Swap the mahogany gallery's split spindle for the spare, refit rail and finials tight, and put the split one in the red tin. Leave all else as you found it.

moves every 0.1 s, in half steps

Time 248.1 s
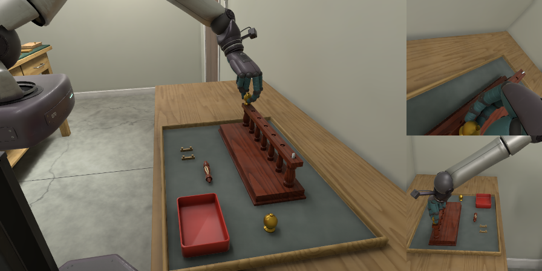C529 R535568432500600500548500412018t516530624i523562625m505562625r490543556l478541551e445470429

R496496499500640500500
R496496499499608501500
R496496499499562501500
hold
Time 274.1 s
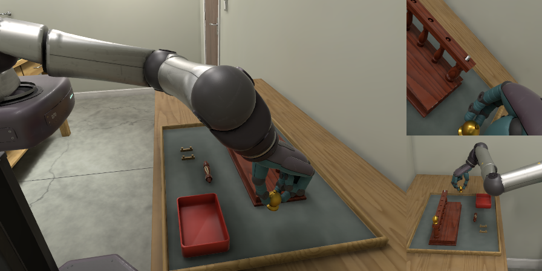C529 R532577332500600499591501542018t515532624i524564625m507565625r490541557l478541551e478537399

R499490499
Ri497488496r500501499
R499498499
hold
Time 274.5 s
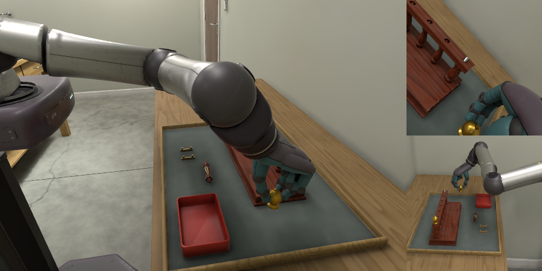C529 R532576332500600499591501542018t515532624i523564625m507565625r490542556l478542551e478537399

hold
Re507462504
Re513418510
Re514386511
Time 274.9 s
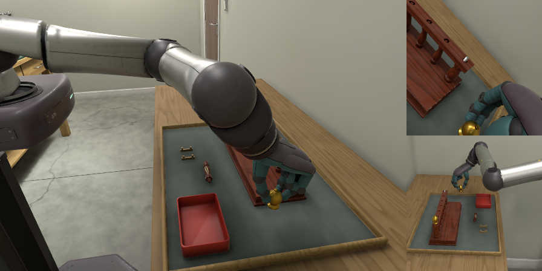C529 R532576332500600500591500541018t515532624i523564625m507565625r490542556l478542551e479531399

Re513378501
hold
Re504364482
Re502348474
Re501348473
Re502342472
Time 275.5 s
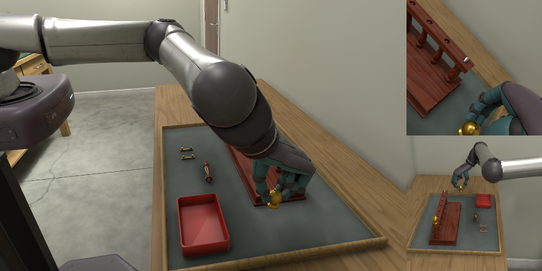C529 R532576332500600499591501542018t515532624i523564625m507565625r490542556l478542551e480521400

Re501338470
hold
Re501330467
Re501330467
Re501330467
Re501330467
Re501328467
Re502368480
Re490242432
Re459168358
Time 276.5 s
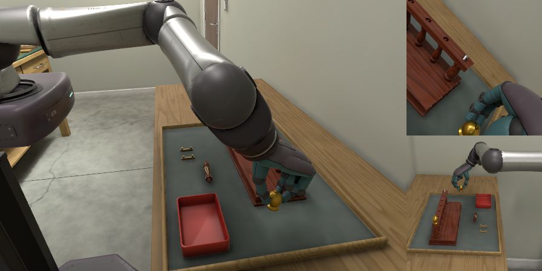C529 R532577331500600500592500540018t515532624i523564625m507565625r490542556l478542551e481504397

Re416194284
Re376246224
R507478510497494497500e378330245
hold
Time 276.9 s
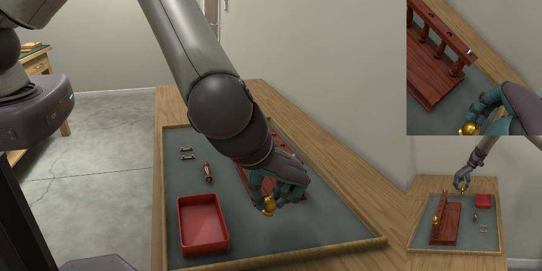C529 R530580331497600502592502540018t515532624i523564625m507565625r490542556l478542551e469465364

hold
hold
Rt504522492m499489495r500501499
hold
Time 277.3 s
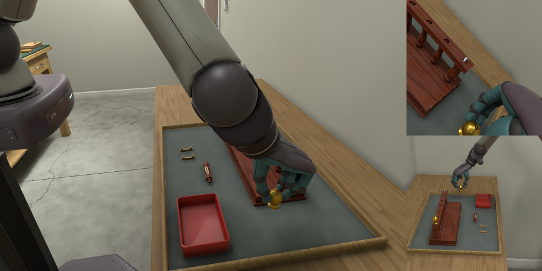C529 R532576332499600499591501542018t515532624i523564625m506565624r490542556l478542551e461458352

hold
R500486511502496483500
R508468524505494466500
R518448542503500453500e450466457
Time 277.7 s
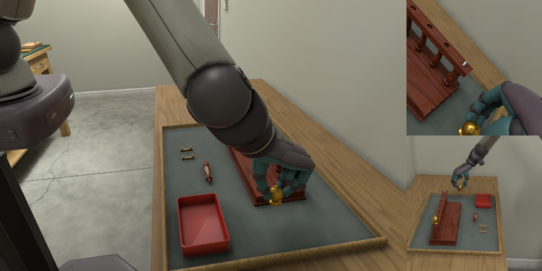C529 R533574334507600501590493543018t515532624i523564625m506564624r490543556l478542551e459457349

R527434556500512453500e447460477
R531430563495528462500
R530442559491546483500
R527456550489560506500
